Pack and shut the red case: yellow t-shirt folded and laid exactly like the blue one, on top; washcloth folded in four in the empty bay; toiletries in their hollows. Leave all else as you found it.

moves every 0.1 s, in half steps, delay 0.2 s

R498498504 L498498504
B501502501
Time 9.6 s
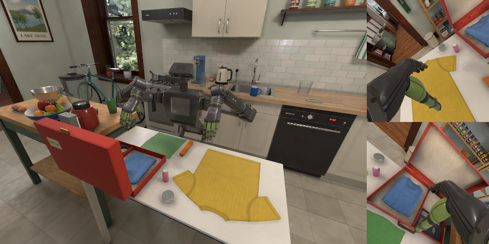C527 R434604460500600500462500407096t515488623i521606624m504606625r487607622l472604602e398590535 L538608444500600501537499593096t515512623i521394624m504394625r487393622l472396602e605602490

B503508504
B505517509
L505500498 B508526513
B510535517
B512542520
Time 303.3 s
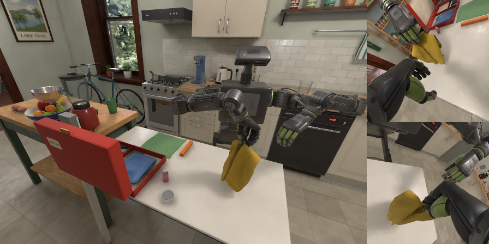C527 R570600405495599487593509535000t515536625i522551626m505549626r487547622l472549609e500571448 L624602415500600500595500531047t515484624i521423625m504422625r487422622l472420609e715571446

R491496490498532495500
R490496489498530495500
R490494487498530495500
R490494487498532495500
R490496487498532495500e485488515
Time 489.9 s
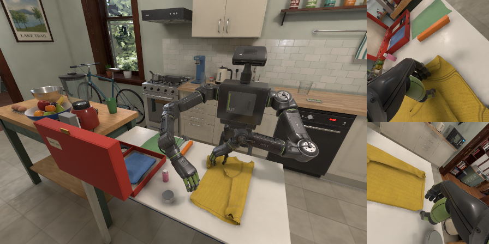C527 R512646390513599494569487429036t515521624i521572625m504573625r488573622l473575610e487595483 L557659443505600498597495477036t515479624i521427625m504428625r487427622l472425609e650617416

L479498508
L480498506
L479498508
L477498507
L477498507
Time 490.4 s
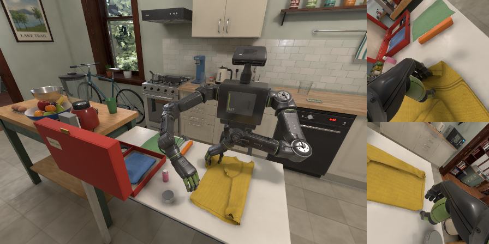C527 R512646390513599494570486429036t515521624i521572625m504573625r488573622l473575610e487595483 L551659445505600498597495477036t515479624i521427625m504428625r487427622l472425609e644618417

L480498506
L480498506
L480498506
L479498508
L479498508
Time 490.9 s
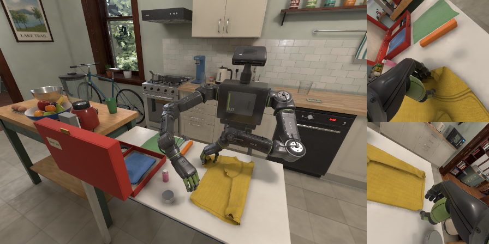C527 R512646390513599494569486429036t515521624i521572625m504573625r488573622l473575610e487595483 L544659446505600498597494477036t515479624i521427625m504428625r487427622l472425609e637618418

L477498507
L478498506
L480498506
L480496506
L480496506
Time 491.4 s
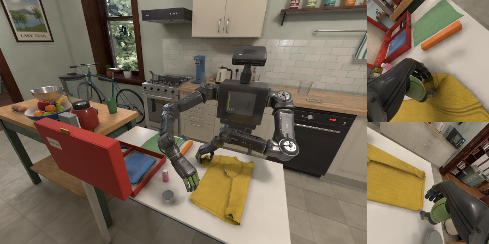C527 R512646390513599494569486429036t515521624i521572625m504573625r488573622l473575610e487595483 L538659448505600498597494477036t515479624i521427625m504428625r487427622l472425609e630618419

L480498506
L480496506
L487486505
L494474504
L498468504
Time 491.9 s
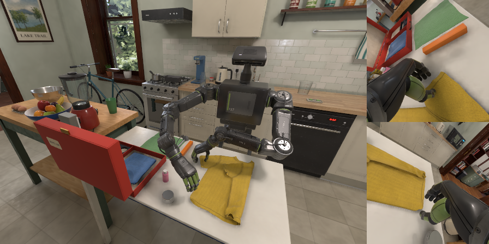C527 R512646390513599494569486429036t515521624i521572625m504573625r488573622l473575610e487595483 L532659449505600498597494477036t515479624i521427625m504428625r487427622l472425609e624618421

L500470504
L501482503
hold
L502498501
hold
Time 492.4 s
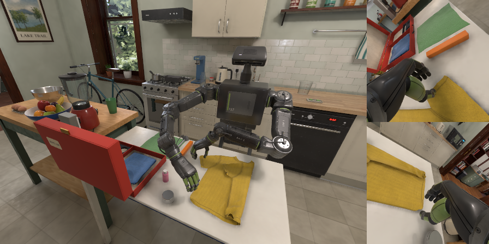C527 R512646390513599494569486429036t515521624i521572625m504573625r488573622l473575610e487595483 L531653450505600497597495477036t515479624i521427625m504428625r487427622l472425609e622615420

R504500502t500498500i500502500m500502500r500502500l500502500 Lt500502500i500498500m500497500r500498500l500498500
R507510503501500503500 L506504507
R514524504504500506500 L511508516501502503500m500498500
R517530505503500508500 L511512520501504503500
R520532504503500508500 L512512518
R519532506503500508500 L511512520502504501500
R517530505504500506500 L510512517
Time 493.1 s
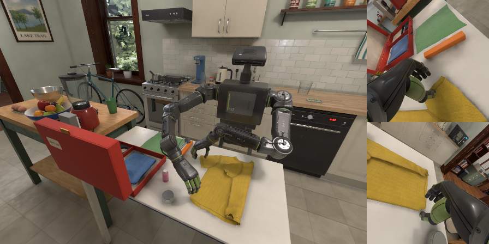C527 R514651391509599495570490429040t515519624i521574625m504575625r488575622l473576610e488596482 L532655452504600498597496476040t515480624i521425625m504425625r487425622l472423609e623617421

R512524503 L507512510
R506518501e507504494 L505512504
R502516501499500502500 L504512502
R502516501 L502512501
R502518501 L502512501
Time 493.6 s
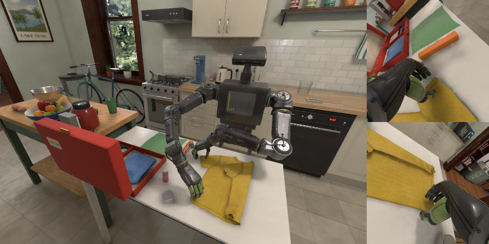C527 R517659392505600498570495429040t515519624i521574625m504575625r488575622l473577610e489598481 L533658456504600499596496474040t515480624i521425625m504425625r487425622l472423609e625619422

R502516501 L502510501
hold
hold
hold
Rt500505500i500496500m500495500r500495500l500497500 L503502499t500495500i500504500m500505500r500505500l500504500
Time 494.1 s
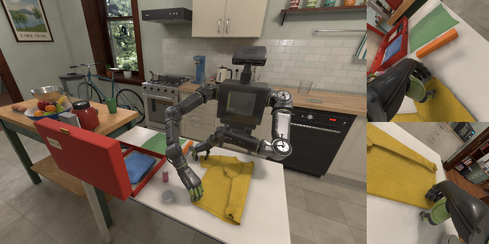C527 R516662392505600497570495429040t515519624i521574625m504575625r488575622l473577610e490600481 L533661456503600499596496474040t515480624i521426625m504426625r487425622l472423609e625620423

R504502502 L504502500498500499500
R504502500499500497500i500496500m500495500r500495500l500497500 L507504499t500495500i500504500m500505500r500505500l500504500
R508502497t500505500i500496500m500495500r500495500l500496500 L509504500499500497500t500495500i500504500m500505500r500505500l500505500
R508502497499500497500i500496500m500495500r500495500l500496500 L510504498t500496500i500504500m500505500r500505500l500505500
R508502497t500504500i500496500m500495500r500495500l500496500 L510504498499500497500t500496500i500504500m500505500r500505500l500505500
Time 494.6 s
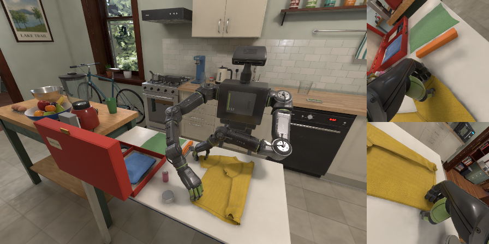C527 R517662391505600497570494429033t515522624i521570625m504569625r488569622l473573610e490600481 L534661456504600498596496474032t515476624i521428625m504431625r487431622l472428609e625620423

R506502496499500497500t500505500i500496500m500495500r500495500l500495500 L510504498497500497500t500495500i500504500m500505500r500506500l500505500
R508502497497500497500i500496500m500495500r500495500l500495500 L512504499498500495500t500495500i500505500m500505500r500506500l500506500
R508502497497500497500t500505500i500496500m500495500r500495500l500494500 L512504499498500495500t500496500m500505500r500506500l500506500
R508502497497500497500t500505500i500496500m500495500r500495500l500494500 L510504498496500494500t500495500i500505500m500505500r500506500l501506500
R508502497498500495500t500506500i500496500m500495500r500495500l500494500 L510504498496500494500t500495500i500505500m500505500r500506500l501506500
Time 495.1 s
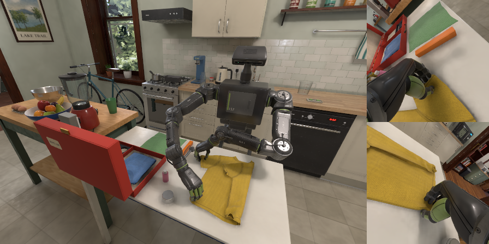C527 R518662390507600496570492429021t515526625i521563625m504561625r488561622l472566610e491601480 L535661455506600497596494474018t515469625i521432625m504439625r487440622l472437610e625620422

R505502498496500494500t500506500i500496500m500495500r500495500l500494500 L510504498497500492500t500495500i500505500m500505500r500506500l500506500
R505502498496500494500t500506500i500496500m500495500r500495500l500494500 L510504498495500491500t500495500i500505500m500505500r500506500l500506500
R505504498495500491500t500506500i500495500m500495500r500495500l500494500 L510506498493500490500t500495500i500505500m500505500r500506500l500506500
R505504498494500489500t500506500i500495500m500494500r500495500l500494500 L510506498492500488500t500495500i500505500m500505500r500505500l500506500e482484496
R505502498494500489500t500506500i500495500m500494500r500494500l500494499 L509506500493500486500t500494500i500505500m500506500
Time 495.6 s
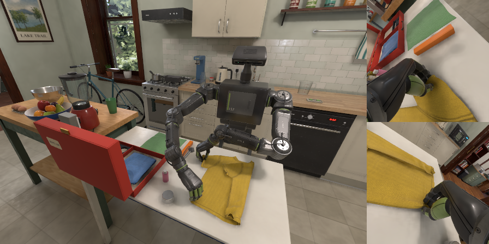C527 R519662389512599493569487429006t515534625i521557625m504554626r488553622l472556610e492602480 L537661455511599494596488474005t515462625i521439625m504447626r487449622l472446610e624618422

Rt500506500i500495500 L507504499496500489500t500493499i500504500
Rt499507500i500495499 Lt500492499i500504500
R504504502t499509499i500493498 Lt500497498i500505500
Rt500513495i500492497m500495497 Li500505500
Rt503530486i498483493m501490494 Li500506499
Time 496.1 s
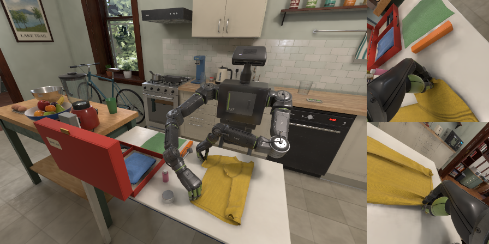C527 R520662388518598490568480430000t516538626i521553626m504549627r488547622l472549609e493605481 L538661455518598491595480475000t515461626i521445626m504449627r487453622l472451610e620615421

Rt505544474i497475488m502486492 Lt500495498m500503498
Rt506547471i497473486m502486492 Lt502478492i499509496m501507496
Lt505462481i498517491m501511493
Lt507452471i497524487m502514491
Rm502486492
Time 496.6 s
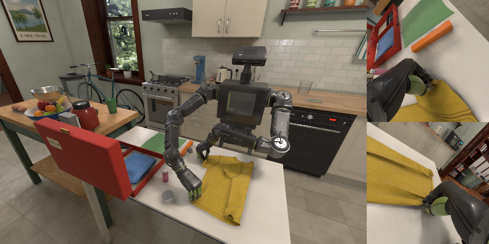C527 R520662388518598490568480430000t516541625i521552626m503548626r488547622l472549609e493605481 L538661454518598491595480475000t515463625i522449626m504451626r487453622l472451610e620616421

L503502499
R504494502501500503500 L504488502502500505500m502514492
R504486500503500503500 L505472502504500511500
R504482500504500506500 L507464499505500513500t507454472
R507482499504500506500 L510464498504500511500
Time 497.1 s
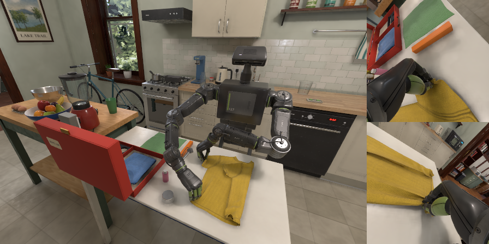C527 R520662388517598491569481430000t516541625i522553626m503547626r488547622l472549609e492605481 L538660455516598492595482474000t515460625i521447626m503452626r487453622l472451610e621616421

R507484499504500506500 L512468497503500508500
R509486500504500506500 L513470495504500506500i497527486
R507486499503500508500 L516470494506500507500
R509488500503500508500 L519470491503500508500
R510486498502500505500 L522474490503500508500
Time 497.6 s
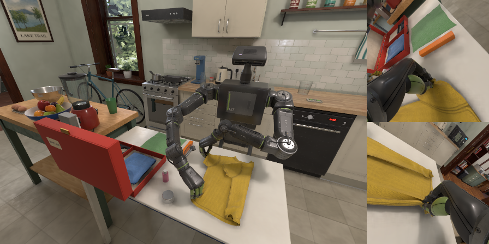C527 R521658388512599494569488429000t516541625i522553626m504547626r488547622l472549609e492601479 L540651454508600496596491474000t515459625i522447626m504452626r487453622l472451610e627615418

R510486498502500505500 L522474490504500506500
R510490498503500508500e506482487 L524476491504500506500
R512490497503500508500e507480484 L525478489503500508500
R512490497504500506500 L529480489505500509500
R512490497504500506500 L530482487506500507500
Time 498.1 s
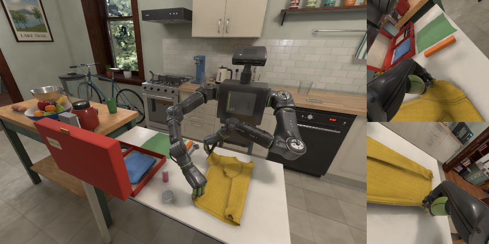C527 R522656387505600497570494429000t516541625i522553626m504547626r488547622l472549609e493597477 L545644451501600499596499474000t515459625i522447626m504452626r487453622l472451610e635613416

R512492497504500506500 L531484485504500506500
R512492497503500508500 L532486486503500508500
R512492497503500508500 L533486484503500508500
R515494496504500506500 L533490484504500506500
R513496495504500506500 L533492484504500506500
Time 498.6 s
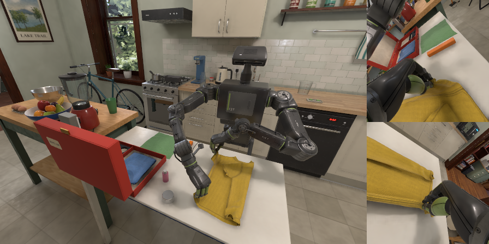C527 R525654385499600500570501429000t516541625i522553626m504547626r488547622l472549609e495593474 L553640447493600503596507474000t515459625i522447626m504452626r487453622l472451610e647613414

R513496495504500506500 L533494484503500508500
R515496496501500507500 L533498484503500508500
R512498497501500507500 L532500486504500506500
L519498491
hold
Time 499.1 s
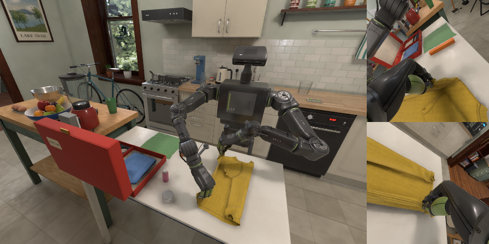C527 R528654384493600503570507429000t516541625i522553626m504547625r488547622l472549609e498591470 L562639443487599507596515474000t515459625i522447626m504452626r487453622l472451610e660614415

L499500502500500500500
hold
hold
hold
hold
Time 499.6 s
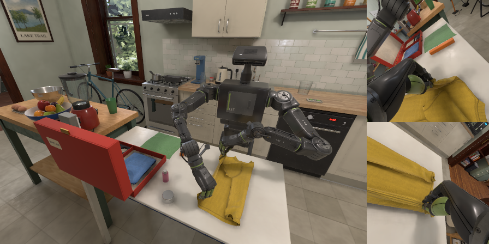C527 R528654383492600504570508429000t516541625i522553626m504547625r488547622l472549609e499591469 L563639442486599507595516474000t515459625i522446626m504452626r487453622l472451610e664613416

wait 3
R506498501503500503500 L513500495501500503500
R512500497504500506500 L527502488504500506500
R515500496504500506500 L535506485503500508500
R515500496504500506500 L535508485503500508500
R512502497503500508500 L531510485503500508500
R511504496501500507500 L528512486503500508500
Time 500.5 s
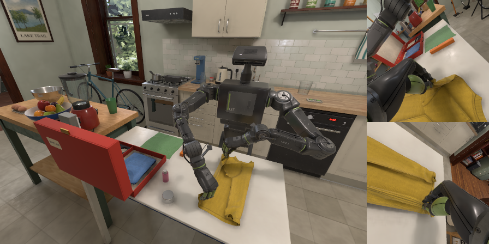C527 R530654383489599506570512429000t516542625i522553626m504547625r488547622l472549609e501590467 L568640440482598509595520475000t515459625i522446626m504452626r487453622l472451610e671613418

R508504497502500505500 L527516488504500506500
R510504498504500506500 L526518490504500506500
R510506498503500508500 L525518489503500508500
R510506498503500508500 L522520490503500508500
R507506499504500506500 L521522492504500506500
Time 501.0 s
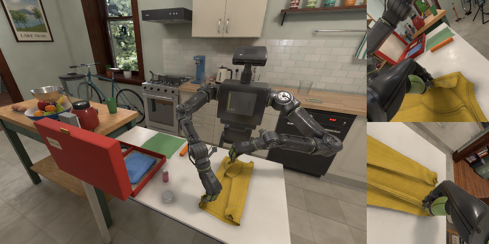C527 R533655381483598509569519430000t516542625i522553626m504547625r488547622l472549609e506589464 L575644436475596513593527476000t515459625i522446626m504452626r487453622l472451610e683613423

R507506499504500506500 L519522491504500506500
R506508501502500505500 L516524494503500508500
R506508501502500505500 L513526495503500508500
R504510502503500508500 L512526497504500506500
R502508501503500508500 L510526498504500506500
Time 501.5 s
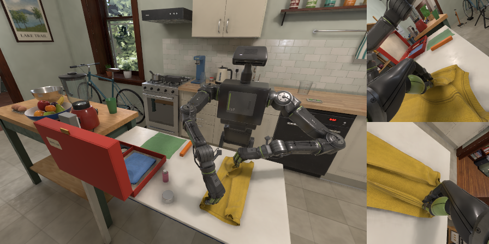C527 R535658380477596512567525430000t516542625i522553626m504547625r488547622l472549609e511589461 L581650433468593516591535477000t515459625i522446626m504452626r487453622l472451610e691614428

R502506501 L505520498
R499504502501500503500 L503512499501500503500
hold
R501498503
hold
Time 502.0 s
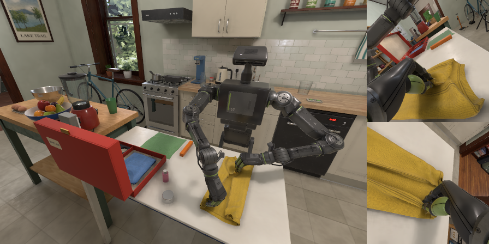C527 R535660380472595514566530431000t516542625i522553627m504547625r488547622l472549609e514590459 L583656432464591519589540478000t515459625i522446626m504452626r487453622l472451610e693616432

hold
hold
hold
L498498504
L498498505
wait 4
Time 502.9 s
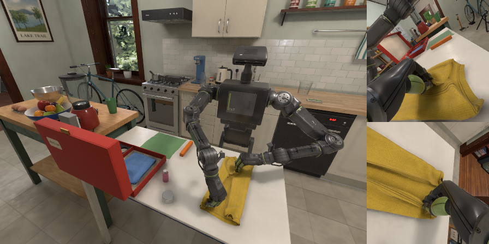C527 R536660380472595515566530431000t516542625i522553627m504547625r488547622l472549609e515590459 L582656432463591519589540478000t515459625i522446626m504452626r487453622l472451610e693616432

R504498502 L502498501
R507498499502500501500 L505500498501500503500
R507498499 L508502497
R507500499501500503500 L508502497501500503500
R509500500 L507502499
R509498500 L506502501502500501500
R504498500499500502500
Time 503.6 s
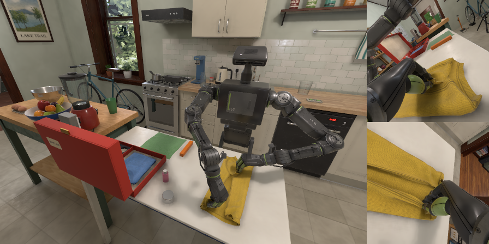C527 R537660379471594516565532431000t516542625i522553627m504547625r488547622l472549609e517590458 L584657431462590520588542478000t515459625i522446626m504452626r487453622l472451610e694616433

hold
L499498502
hold
Rt505543472m502488492r500501500 L499498502498500499500t506456473
R496496500498500495500t503530483i498482492m501497496r499507501l499506501 L499496502494502493500t504469483i498517492m501505495r500494500l499494501
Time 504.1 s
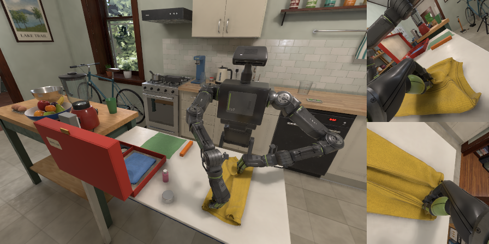C527 R538661378469594516565533431000t516542625i522553627m504547625r488547622l472549609e519590457 L585657431461590520588543478000t515459625i522446626m504452626r487453622l472451610e695617434

R495494496495500491500t500503496i499502498m500512499r499516501l498514502 L498496504491502485500t501497497i499494500m500489499r500484501l498484501
R495496496494500489500t499481500i501516500m500526502r499523500l500520501 L498496504488502482500t499519500i498483500m500480500r499477500l500479500
R499498497494500489500t498475501i503518499m501522501r500518499l501518499 L501498503488504482500t499524501i496482500m501483500r500482500e486482477
R499498497494500489500t498476501i502515499m501516500r501511499 L503498503488504482500t499522501i498486498m501485500r501489499l501493499
R501498498494500489500t499491500i501506499m500505499l501506499 L502496501488502482500t500508500i499495499m500493500l501494499
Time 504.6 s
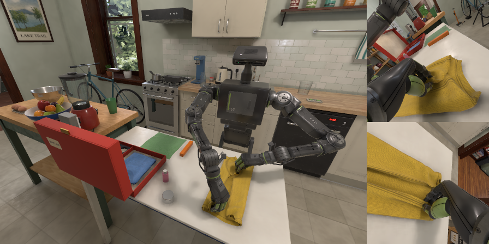C527 R538660377476596513567526431014t516535623i520563626m503565626r486566622l471566610e518591458 L585657431471595515591532474014t515466624i522436626m504437625r487435622l471433610e693614431

R501498498494500489500t500499500m500501500 L501496503491502481500
R501500498494500489500i500499500 L502496501491504481500t500499500
R500498496494500489500 L501496503489504480500
R501498498494500489500 L501496503489502480500
R501498498493500490500 L501496503488502482500
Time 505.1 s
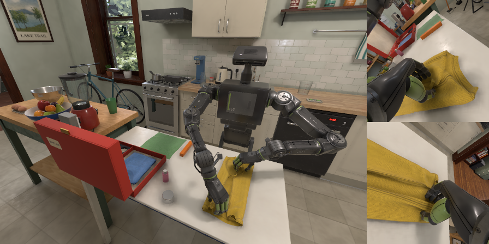C527 R539661375486599508569515430037t515521624i522573625m504573625r488573622l472574609e515594459 L587657430489599506594512469037t515479624i521427625m504427625r488428622l472425609e689611426

R502498496492500488500e497504503 L504496502490504483500
R507494494491500481500 L512496499
R510490493487500475500 L518496493
R509490495484500471500 L521498492
R506492496485500474500 L519498491498500499500
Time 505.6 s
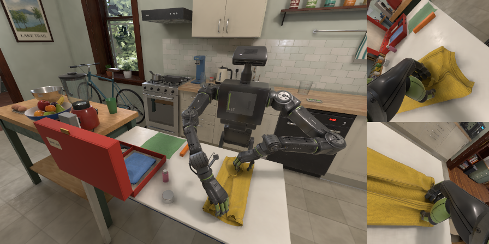C527 R541660373500600500571500429036t515521624i521572625m504573625r488573622l472574609e514596461 L589657429503600499594497467036t515479624i521427625m504427625r488427622l472425609e684610422

R508494497492500483500 L518498493
R511496494496500494500 L518498493
R514498493 L518500493
R514498493 L519500491
R514496493 L518498493
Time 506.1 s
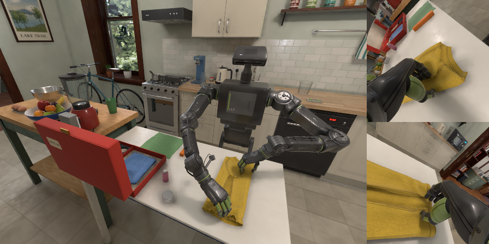C527 R544660371516598492569483430036t515521624i521572625m504573625r488573622l472574609e513601463 L595657426503600498594497467036t515479624i521427625m504427625r488427622l472425609e689608424

R511496494 L517496492
R511498494 L517498492
R511494494 L517496492
R512478497 L513478495
R508460501 L510460498
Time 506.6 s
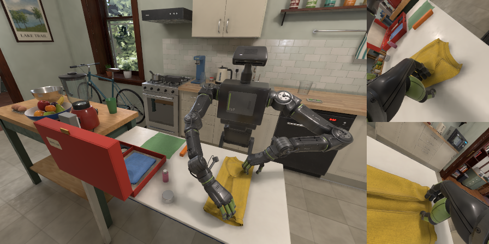C527 R548660368516598492569483430036t515521624i521572625m504573625r488573622l472574609e518601460 L600657424503600498594497467036t515479624i521427625m504427625r488427622l472425609e693605426

R503446512 L508448508
R502440525 L509442519
R499440537e441472525 L509440530
R498444540e445470526 L507444534
R497464527e467478516 L504464521
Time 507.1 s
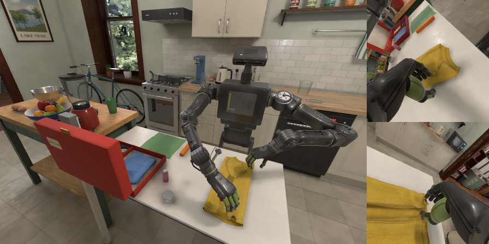C527 R549648370515599492569484430036t515521624i521572625m504573625r488573622l472574609e512597462 L603645425503600498594497467036t515479624i521428625m504427625r488427622l472425609e697600426

R499488513e492496503 L500488509
Re503504499
hold
hold
hold
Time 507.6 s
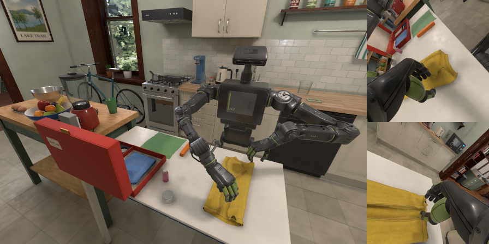C527 R549642374515598492569483430036t515521624i521572625m504573625r488573622l472574609e504593466 L604640429503600498594496467036t515479624i521428625m504427625r488427622l472425609e698597426

R498496504
R498496504
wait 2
B499500500
B492502499
B478505496
L503496508500500500500 B463509493
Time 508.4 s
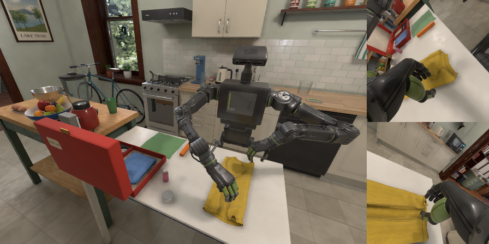C527 R549642375515598492569483430036t515521624i521572625m504573625r488573622l472574609e504593466 L604640429503600498594496467036t515479624i521428625m504427625r488427622l472425609e698598426

B452512492
B446513491
L502498501 B445513491
B450512492
B461510493
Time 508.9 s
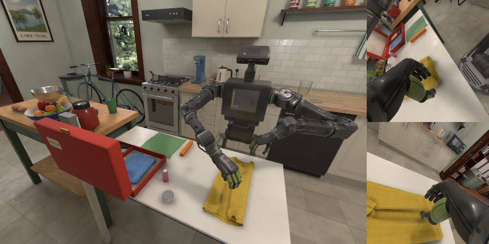C527 R559641393515598491568483428036t515521624i521572625m504573625r488573622l472574609e514592485 L615639446503600498593496465036t515479624i521428625m504427625r488427622l472425609e709597440

B475507495
B490503498
hold
hold
hold
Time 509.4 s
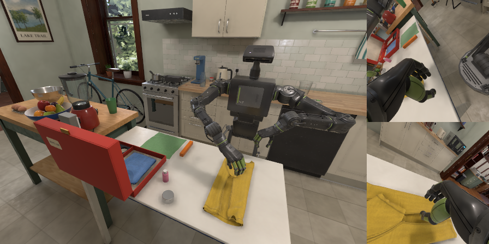C527 R568641409515598491566483427036t515521624i521572625m504573625r488573622l472574609e527593501 L625639461503600498593497463036t515479624i521428625m504427625r488427622l472425609e718598452

hold
hold
hold
hold
hold
